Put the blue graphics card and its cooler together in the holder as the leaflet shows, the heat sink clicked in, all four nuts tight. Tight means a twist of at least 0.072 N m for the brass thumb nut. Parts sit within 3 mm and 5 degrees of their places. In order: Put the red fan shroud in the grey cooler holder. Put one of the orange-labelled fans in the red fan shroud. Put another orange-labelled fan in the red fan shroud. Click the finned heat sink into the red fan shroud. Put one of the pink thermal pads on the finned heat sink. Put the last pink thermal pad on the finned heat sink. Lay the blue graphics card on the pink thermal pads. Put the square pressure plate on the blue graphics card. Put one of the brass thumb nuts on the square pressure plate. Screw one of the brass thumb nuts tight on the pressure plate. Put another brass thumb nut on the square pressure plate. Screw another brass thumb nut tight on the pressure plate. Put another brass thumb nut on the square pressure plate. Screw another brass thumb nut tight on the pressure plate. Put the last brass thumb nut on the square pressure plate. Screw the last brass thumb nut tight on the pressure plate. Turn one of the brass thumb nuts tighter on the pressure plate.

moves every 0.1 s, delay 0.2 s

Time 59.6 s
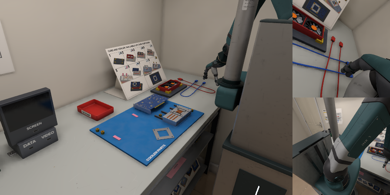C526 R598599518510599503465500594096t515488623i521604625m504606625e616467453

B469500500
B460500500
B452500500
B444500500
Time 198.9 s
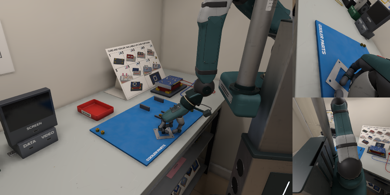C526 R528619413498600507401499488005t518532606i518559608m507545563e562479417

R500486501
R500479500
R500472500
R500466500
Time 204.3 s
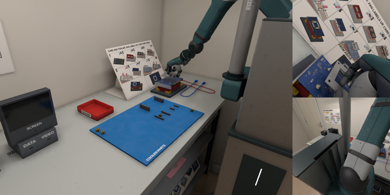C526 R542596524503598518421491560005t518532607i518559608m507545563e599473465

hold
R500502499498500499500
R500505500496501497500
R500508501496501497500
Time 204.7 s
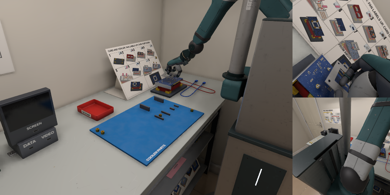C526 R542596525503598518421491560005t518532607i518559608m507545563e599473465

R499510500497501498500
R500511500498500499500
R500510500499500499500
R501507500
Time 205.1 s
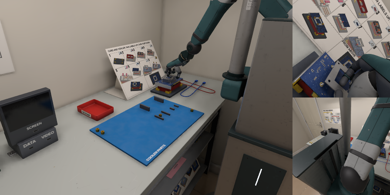C526 R542599525506599513421497561005t518532607i518559608m507545563e597475466

hold
hold
hold
hold
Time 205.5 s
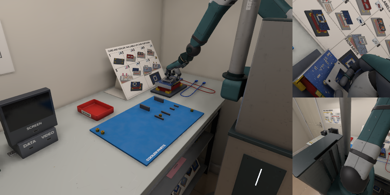C526 R543602525507599512421498561005t518532607i518559608m507545563e596476467

R499500499500500499500
R500502499
R500504500
R500504500500500500500
R500504500
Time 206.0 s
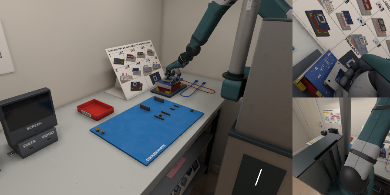C526 R542602524508599512421499561005t518532607i518559608m507545563e596477468

hold
hold
hold
R500501500
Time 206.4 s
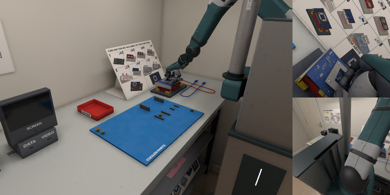C526 R542604525508599512421499561005t518532607i518559608m507545563e596478468

R500502500
R500502500
R501502500
hold
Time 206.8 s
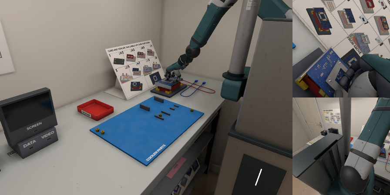C526 R542604525508599512421499561005t518532607i518559608m507545563e595478468

hold
hold
Rt499501499i501497498
Rt500500499i500499500
Rt500498500i500502500
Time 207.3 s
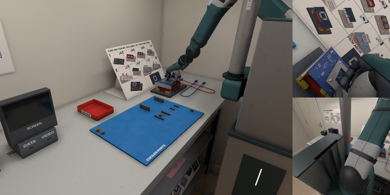C526 R543605525508599512421499561005t518532607i518559608m507545563e595478469

Rt500495501i499505500
Rt500494500i499508499m500499503
Rt500498500i499506500m500499506
hold
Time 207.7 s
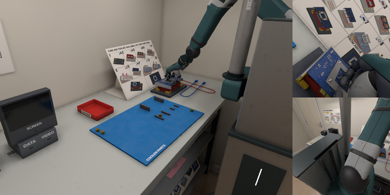C526 R543605525508599512421499561008t518530607i518560608m507545563e595478469

Ri500501500m500500506
Rm500500505
Rm499500505
hold
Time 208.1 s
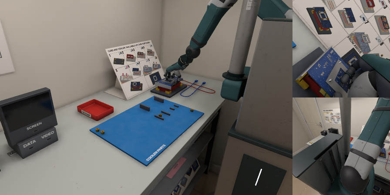C526 R543605525508599512421499561013t518528607i517566608m507544569e595478469

hold
R500488499t500499500i500501500
R500477498
R501473491499500500500
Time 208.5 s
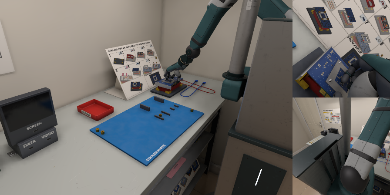C526 R543605525508599512421499561012t518528607i517566608m506544574e595478469

R503477482498500501500
R506487468497501502500
R508497456496501503500
R509503449496500503500
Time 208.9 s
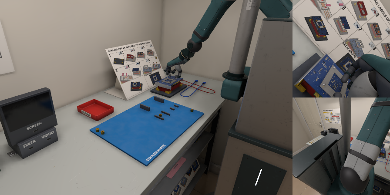C526 R543595521507599511421499561014t518527607i517567608m506544574e599471463

R508503448495500502500
R507503449495499502500
R507503453496499502500
R505503462496499502500
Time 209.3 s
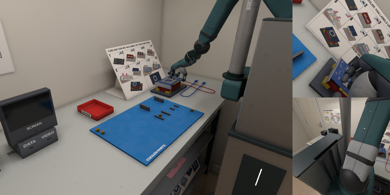C526 R547595501503600506421499562014t518527607i517567608m506544574e601465455

R503502472
R501501485
R500500494499500500500
hold
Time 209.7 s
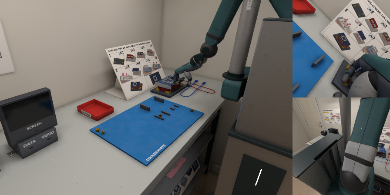C526 R549596486500600501420500561014t518527607i517567608m506544574e601463450

hold
hold
hold
B497500500
B486500500
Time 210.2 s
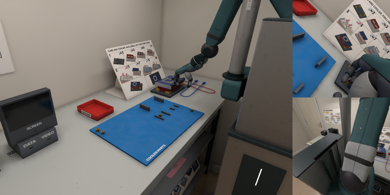C526 R549596484500600500420500561014t518527607i517567608m506544574e601462449

B471500500
B457500500
B447500500
B441500500
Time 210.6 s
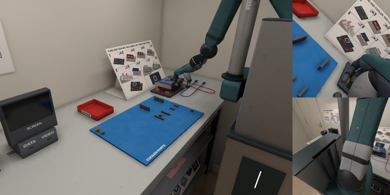C526 R546596480500600500420500561014t518527607i517567608m506544574e598462444

B439500500
B441500500
B448500500
B459500500
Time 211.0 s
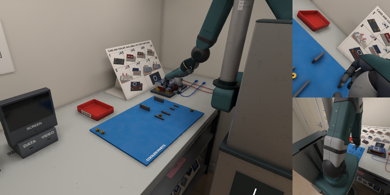C526 R532596461500600500420500561014t518527607i517567608m506544574e584462426

B473500500
B488500500
hold
hold
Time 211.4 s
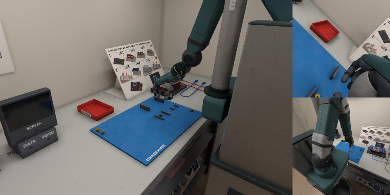C526 R521596447500600500420500561014t518527607i517567608m506544574e573462412

hold
hold
hold
hold
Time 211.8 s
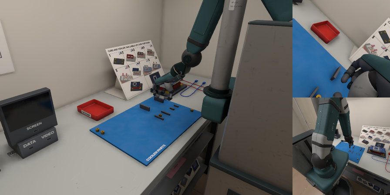C526 R521596447500600500420500561014t518527607i517567608m506544574e573462411

R500512500
R499524499
R499534499500499500500
R500536499
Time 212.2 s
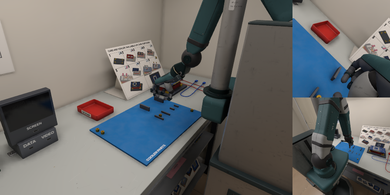C526 R521598446500600500420500561014t518527607i517567608m506544574e572463412

R500532499
R500525499
R500520499
R500517500
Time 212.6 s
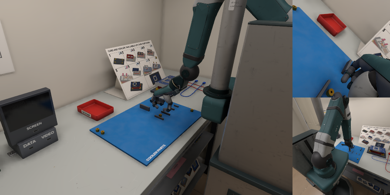C526 R520612446501600500420500560014t518527607i517567608m506544574e562473419

R500510500
hold
R501500500
hold
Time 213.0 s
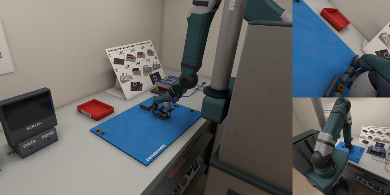C526 R520619446500600500420500560014t518527607i517567608m506544574e558479422

Rt500505500i500495500
hold
Ri501495500
Ri501495500
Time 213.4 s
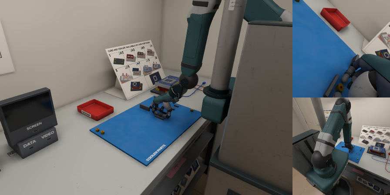C526 R520619446500600500420500560013t518528607i517567608m506544574e558479422

Ri501495500
Rt500501500i500495500
Rt500503500i500495500
Ri500497500
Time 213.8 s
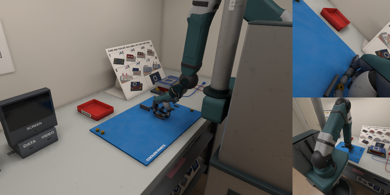C526 R520619446500600500420500560005t518532607i518560608m506544574e558479422

Rt500500499i500498499
Rt500502497i501496497m500500497
Rt500503497
Rt501505498i501495498m500500497
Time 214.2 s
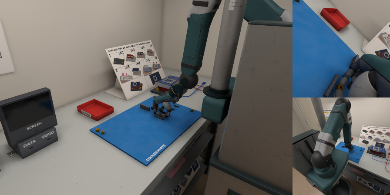C526 R520619446500600500420500560003t518533607i518558609m506544574e558479422

Rm501500497
Rm501500497
Rm500500497
R500498500m500500497
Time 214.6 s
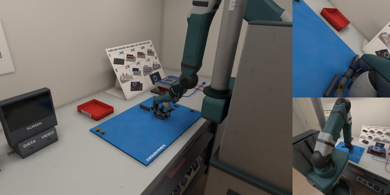C526 R520619446500600500420500560002t518534606i519557608m506544570e558479422

R500488500
R500476499m500500497
R500467499
R501464500i501495497m500500497
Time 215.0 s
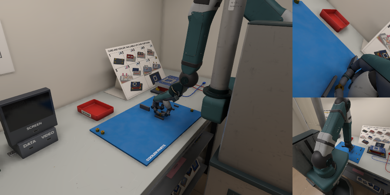C526 R520616446500600500420500560002t518534606i519557608m507544567e559478422

R500463502
R499464506500501500500
R499472518500503500500t500503498m500501499
R498482532500506500500
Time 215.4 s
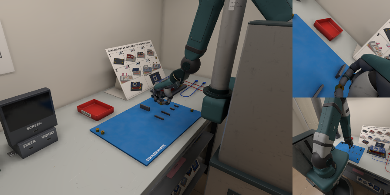C526 R520601447500600500420500560002t518534606i519557608m506544563e568467415

R497493545500508500500
R497499553500509500500
R498501557500509500500
R500501557500509500500
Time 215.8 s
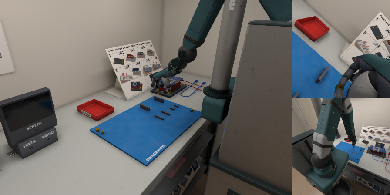C526 R519594460500600500426500567002t518534606i519557608m506545563e574464415

R503502558500509500500
R505502557501508500500
R508501557501508500500
R511501557501508500500
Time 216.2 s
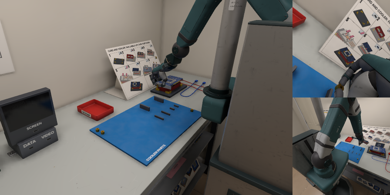C526 R518595484500600499435501576002t518534606i519557608m506545563e573470425

R513501557501508500500
R515501556501508500500
R515501553501508501500
R514501549501507501500
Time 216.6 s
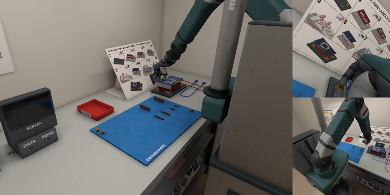C526 R522596507500600500444501583002t518534606i519557608m506545563e574477435

R512501540501505500500
R509501529501503500500
R506500515
hold
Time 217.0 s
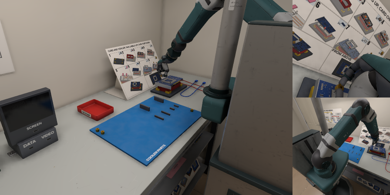C526 R527596525500600500452500588002t518534606i519557608m506545563e576485444

hold
hold
R500505500
R500510499
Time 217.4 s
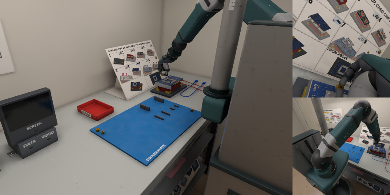C526 R528596528500600501452500588002t518534606i519557608m506545563e577486445

R500512499499501500500
R500510500
R500506500500500500500
hold
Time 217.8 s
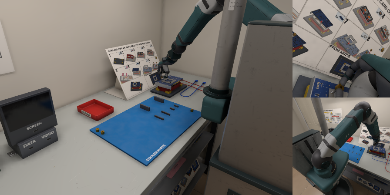C526 R528600528500600500453500588002t518534606i519557608m506545563e576488446

hold
hold
R500502499
R500504499
R500506499
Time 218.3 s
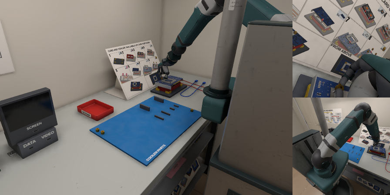C526 R528601528500600500453500588002t518534606i519557608m506545563e576489447

R500506499
R500504499
R500502499
hold
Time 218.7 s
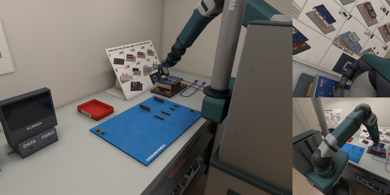C526 R528603528500600500453500588002t518534606i519557608m506545563e575490447

hold
Rt501504498i501496498m500500501
Rt500500499i500502499m500500502
Rt500498500i500505500m500500503
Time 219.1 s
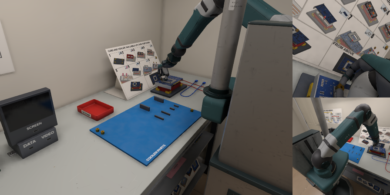C526 R528603527500600500453500588002t518534606i519557608m506545563e575490447

Rt498498500i502504500
Rt494499500i506501500m500500502
Rt491501500i509498500m500500502
Rt491502500i508496500
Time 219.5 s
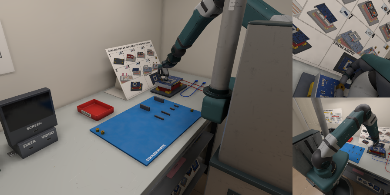C526 R528604527500600500453500588006t518533606i519561608m506545565e575490448

Rt495503500i503496500m500500502
Rt501505499i499494499
Rt505507499i496493498
Rt506506499i496493498
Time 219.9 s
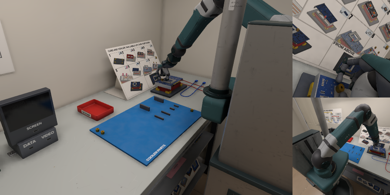C526 R528604527500600500453500588003t508534606i529558608m506545567e575490447

Rt505504499
Ri496496498m500500501
R500501500t506504498
Rt506504498i495496497
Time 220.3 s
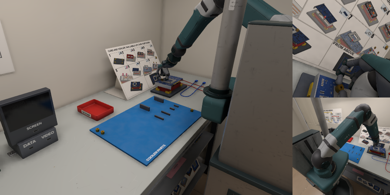C526 R528603527500600500453500588000t510537606i527555608m506545568e575490447

Rt507504497i496496497
Ri496495497
Rt506505497i497495497
hold
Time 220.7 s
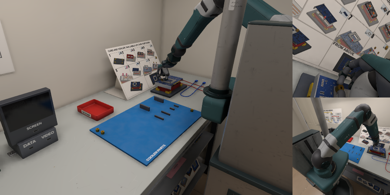C526 R528603527500600500453500588001t514535607i522557609m506545569e575490447

Rt503500500i499500499
Rt502499499i500502499
Rt501498499i499504499
Rt499498500i500503500
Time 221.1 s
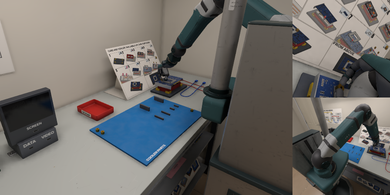C526 R528604527500600500453500588002t518534606i518558609m506545569e575490447

Rt495499500i504502500
Rt491500500i508499500
Rt490502500i510497500
Rt493503500i506496500
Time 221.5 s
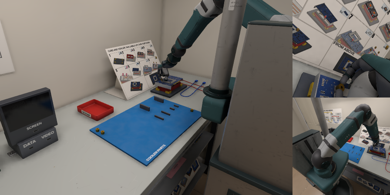C526 R528604527500600500453500588006t518532606i519562608m506545569e575491448

Rt498504500i501494499
Rt503506499i497493498
Rt505507499i495492498
Rt505505499i496495499
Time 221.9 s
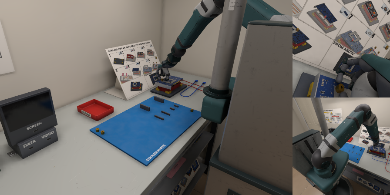C526 R528604527500600500453500588002t508535606i528558608m506545569e575491448

hold
Rt506504498i497496497
Rt506504497i497496497
Rt506504497i496496497
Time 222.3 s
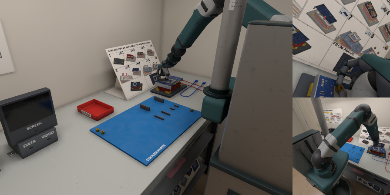C526 R528603527500600500453500588000t510536607i525556609m506545569e575490447

Rt506504497
Rt506505497i496495497
Rt506505497
hold
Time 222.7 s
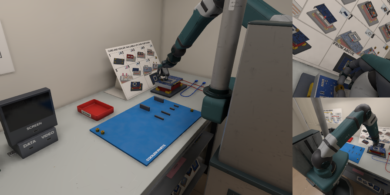C526 R528603527500600500453500588001t514535606i522557609m506545569e575490447

Rt502499499i499501499
Rt502498499i500504499
Rt501497500
Rt497498500i503503500
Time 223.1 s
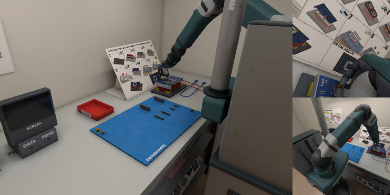C526 R528604527500600500453500588002t518534606i518558608m506545569e575490448

Rt493500500i507500500
Rt489502500i509497500
Rt491503500i508496500
Rt496504500i503495500
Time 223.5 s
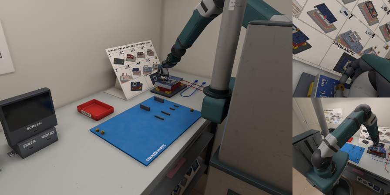C526 R528604527500600500453500588007t516532606i521562608m506545569e575491448

Rt501506499i498494499
Rt504507499i495492498
Rt506505499
hold
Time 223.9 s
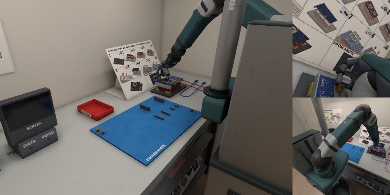C526 R528604527500600500453500588000t509536606i528556608m506545569e575491448

Ri497496497
Rt505504498i496496497
Rt506504498i496496497
Rt507504497i496496497
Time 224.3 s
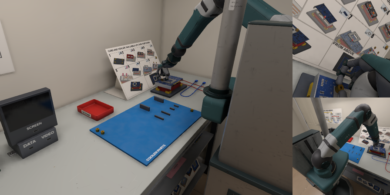C526 R528603527500600500453500588000t511536606i526555609m506545569e575490447

Rt507504497i496495497
Rt506505497
Rt505505497
Rt502499500i499500499
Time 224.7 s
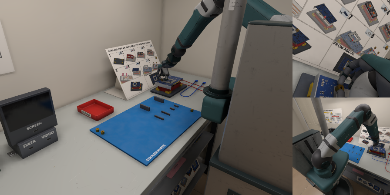C526 R528604527500600500453500588002t515535606i521558609m506545569e575490447

Rt502499499i499503499
Rt501497499i499504499
Rt499498500i501503500
Rt494499500i505501500
